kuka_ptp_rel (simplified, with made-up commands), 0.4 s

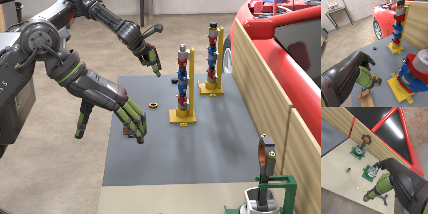R joints 129 81 -84 99 92 -98 18, 398 -447 379, 0 0 -100, 100 0 0, 96, tips 15 -12 123, 21 106 124, 4 106 125, -13 107 122, -28 104 102. L joints 119 57 -122 114 61 -92 148, 506 362 172, 40 -4 -92, -9 -100 1, 32, tips 15 -14 124, 15 -79 126, 6 -43 74, -10 -40 66, -22 -39 60. Torso joints 331. Base. Camera 486 -1194 816, 1 89 -46, 100 -2 -2

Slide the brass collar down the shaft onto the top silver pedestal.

R: PTP_REL {A1 0.21, A2 -0.38, A3 0.15, A4 -0.49, A5 0.04, A6 -0.36, A7 -0.09}
L: PTP_REL {A1 -11.00, A2 15.29, A3 -1.17, A4 6.34, A5 -20.35, A6 16.46, A7 -6.36}
L: GRIP(31.5)
SET_torso({t1 -3.0})
